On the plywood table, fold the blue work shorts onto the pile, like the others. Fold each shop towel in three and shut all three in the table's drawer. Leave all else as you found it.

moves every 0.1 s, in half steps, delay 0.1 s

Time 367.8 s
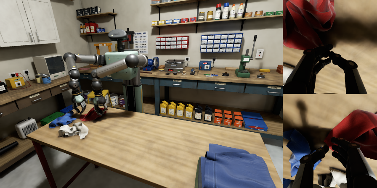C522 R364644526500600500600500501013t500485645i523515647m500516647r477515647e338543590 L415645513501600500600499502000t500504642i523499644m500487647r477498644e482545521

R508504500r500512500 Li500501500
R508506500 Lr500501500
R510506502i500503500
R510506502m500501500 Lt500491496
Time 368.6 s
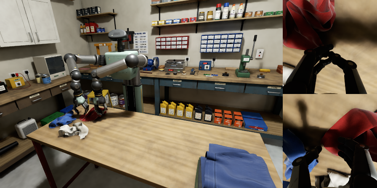C522 R368647526500600500600500501043t500469645i523530647m500530647r477530647e340544588 L415645513501600500600499502000t500503643i523500643m500486648r477499644e482546521

R504502502
R504502502
hold
hold
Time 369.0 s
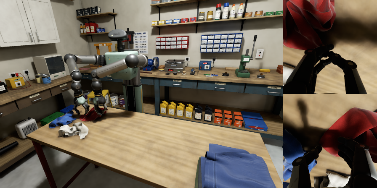C522 R368648526500600500600500501043t500469645i523530647m500530647r477530647e340545588 L415645513501600500600499502000t500503643i523501644m500486648r477500644e482545521

Lt500490495
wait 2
R500502502 Li500501500
R500506502
R500512502 Lr500501500
R500516502 Lm500515495
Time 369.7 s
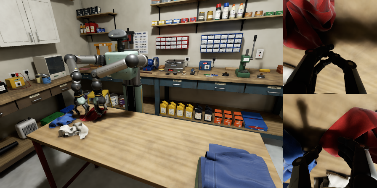C522 R368649526500600500600500501043t500469645i523530647m500530647r477530647e340546588 L415645513501600500600499502000t500503643i523502644m500486648r477500644e482546521

R500518502
R500518502
R500514502
R500510502
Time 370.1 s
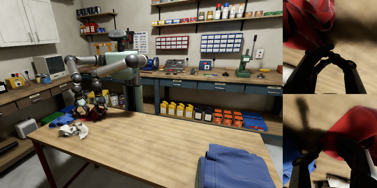C522 R368653526500600500600500501043t500469645i523530647m500530647r477530647e341548587 L415645512501600500600499502000t500503643i523502644m500486649r477501644e482546521

hold
hold
hold
hold
hold
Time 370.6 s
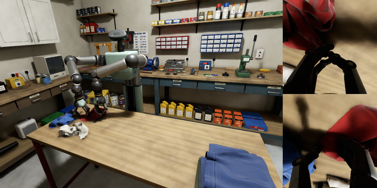C522 R368654526500600500600500501043t500469645i523530647m500530647r477529646e340549587 L415645513500600500600500502000t500502643i523502644m500486649r477501644e482546521

R502502502500500498500r500501500
hold
R500502502500500498500
R500502502500500498500
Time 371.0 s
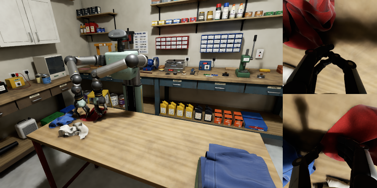C522 R368655526501600500600499501043t500469645i523530647m500530647r477530647e340549587 L415645513501600500600499502000t500502643i523502644m500486649r477501644e482546521

R500504504
hold
Rt500502500i500498500m500498500r500498500
R500504502t500503500
R498504502t500509498i500495499m500495499r500495499
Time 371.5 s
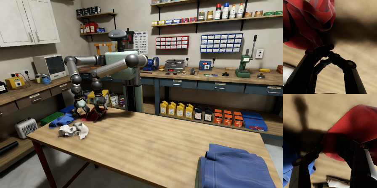C522 R368655526502600500600498501042t500469645i523529647m500529647r477530647e340550587 L415645513500600500600500502000t500502643i523502644m500486649r477501644e482546521

R498504504t500515496i500493498m500492498r500493498
R498504504t500515496i500492498m500492498r500492498
R498502502t500512497i500493499m500493499r500493499
R496502502t500508498i500494499m500494499r500494499
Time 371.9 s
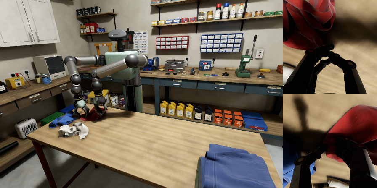C522 R367655526502600500600498501024t500481642i523523645m500522645r477523645e340550587 L415645513501600500600499502000t500502643i523502644m500486649r477501644e482546521

R496502504t500506499i500495500m500495500r500495500
R494502504i500495500m500496500r500496500
Rt500502500
R496504502m500497500r500497500
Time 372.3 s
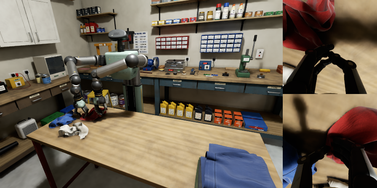C522 R366655526502600500600498501010t500489640i523516644m500516644r477517644e339550588 L415645513500600500600500502000t500502643i523502644m500486649r477501644e482546521

R496504502t500500502r500498501
R494504502t500501501i500499501
R494504502t500504499i500497500m500497500r500497500
R494504502t500505499i500496500m500496500r500496500
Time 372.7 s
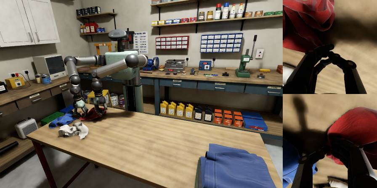C522 R366655526502600500600498501007t500489641i523514644m500514644r477515645e339550588 L415645513500600500600500502000t500502643i523502644m500486649r477501644e482546521

R494504502t500505498i500496499r500496499
R494504504t500505499i500496500m500496500r500496500
R494504504r500496500
R494504502t500505499i500497500m500496500
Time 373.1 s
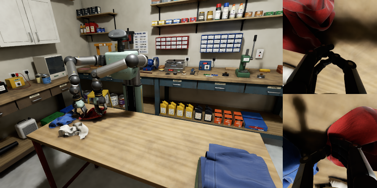C522 R365656526502600500600498501000t500493640i523510644m500511644r477511644e339550588 L415645513500600500600500502000t500502643i523502644m500486649r477501644e482546521

R492504502m500495499r500497499
R492504502t500506498i500497499m500494499r500497499
R494504504
R496504504
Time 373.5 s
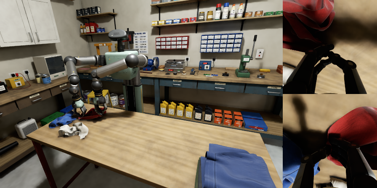C522 R364655525502600500600498501000t500494641i523508644m500512645r477509644e338550588 L415645513500600500600500502000t500502643i523502644m500486649r477501644e482546521

Ri500498500m500493499
hold
Rt500506497r500497499
Rm500492498
hold
Ri500499500
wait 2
R498496504t500507497 L500496502500502500500
R498486504 L500494502500506500500
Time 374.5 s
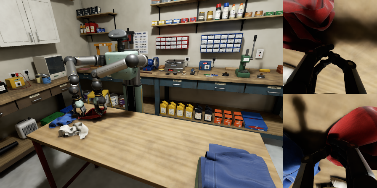C522 R363655526502600500600498501000t500494641i523505644m500512645r477508644e338550588 L415645513500600500600500502000t500502642i523502644m500486649r477501644e482546521

R500470502500500504500r500497500 L502490502500508500500m500516494
R502458502i500498500 L504486502500510502500
R504450502500496504500t500507497 L504480502500516502500
R502448502500494502500m500491498r500497499 L504478502498520500500
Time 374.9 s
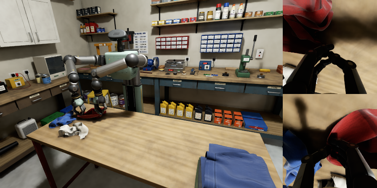C522 R363650526501600500600499501000t500494642i523505644m500512646r477507645e338547589 L415643512500600500600500496000t500502642i523502644m500486649r477501644e483544521

R502450502500488502500r500497499 L504474500498526500500
R504454502502482500500t500508496i500498499r500497499 L504472500500530500500
R508454502500480500500r500497499 L504468498500530500500
R510456504500480500500m500490496 L506466500500530500500
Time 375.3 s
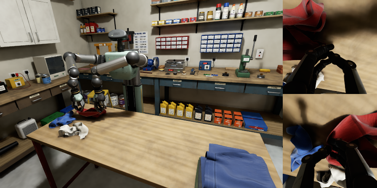C522 R363640526499600500599500510000t500494642i523504644m500511647r477506644e339541590 L416638512500600500597500478000t500502642i523502644m500486649r477501644e484540522

R508458504500482500500 L508464500500530500500
R510460504500482500500e514472500 L508462500500532500500
R512462504500480500500 L506460498500532500500e502468510
R512460504500480500500 L508460498500530500500e498456516
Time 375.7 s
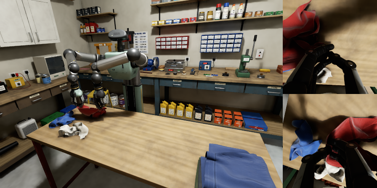C522 R365631526500600500597500524000t500495642i523503644m500512647r477505644e340534592 L417630512500600500590500456000t500502642i523502644m500486649r477501644e486535523

R510460506500482500500 L508460498500530500500e498454518
R510462506500482500500 L506462500500530500500e500462516
R508462504500480500500 L506462500500530500500
R508462504500480500500 L508464498500530500500
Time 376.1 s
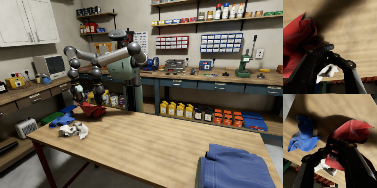C522 R367623527500600500593500538000t500495642i523503644m500512647r477505644e341528593 L418622511500600500577501437000t500502642i523502644m500486649r477501644e487526526

R508464504500482500500 L506466498500532500500
R506464504502484500500 L506466500498532500500
R506466504502484500500 L504466500498530500500
R506466504500484500500 L504468500500530500500
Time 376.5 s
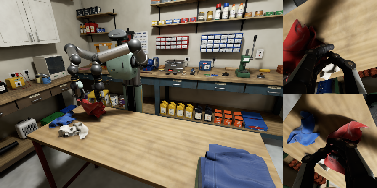C522 R369615527500600500586500550000t500495642i523503644m500512647r477504644e343524594 L419615510500600500560500420000t500502642i523502644m500486649r477501644e488520529

R506466506500482500500 L504468498500530500500
R506466506500482500500e516472508 L506466498500530500500
R506468506500484500500e524464508 L506466498500530500500
R506466504500484500500e522468508 L506466500500532500500
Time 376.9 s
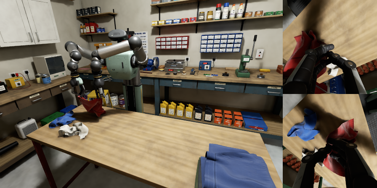C522 R370608528500600501579500561000t500495642i523503644m500512647r477504644e345519596 L420608509500600500541500409000t500502642i523502644m500486649r477501644e490516531

R504466504500482500500 L504464500500532500500
R504464502500482500500 L504464498500530500500
R504464502500484500500 L504464498500530498500
R504462502500484500500 L506462496498530498500
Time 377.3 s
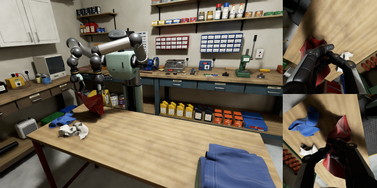C522 R371601528500600501571500571000t500495642i523503644m500512647r477504644e349512598 L421600509499600500518501402000t500502642i523502644m500486649r477501644e490511534

R504460502500482500500 L506458498498530500500e494472522
R504456502500482500500 L504456498500530500500
R504454502500482500500 L504454496500532500500
R504452502500482500500 L504452494500532500500
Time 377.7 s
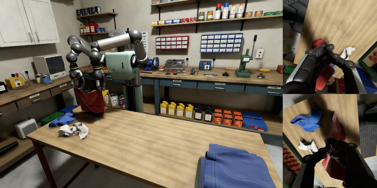C522 R372592528500600500561500579000t500495642i523503644m500512647r477504644e352508600 L422592508500600500496500400000t500502642i523502644m500486649r477501644e490505539

R504450500500482500500 L504450494500530500500
R504448500500482500500 L504448494500530500500
R502452502500484500500 L504454494500526500500
R502460502500486500500 L502460496500524500500
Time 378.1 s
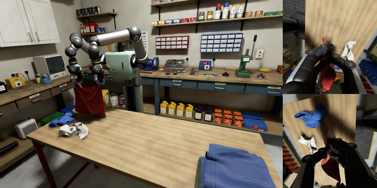C522 R372582527500600500550500587000t500495642i523503644m500512647r477504644e357503602 L423581506500600500472500404000t500502642i523502644m500486649r477501644e488500544

R502470502500488500500e526484504 L502470498500518500500
R502480502500492500500e524486504 L502478500500512500500
R502488502
hold
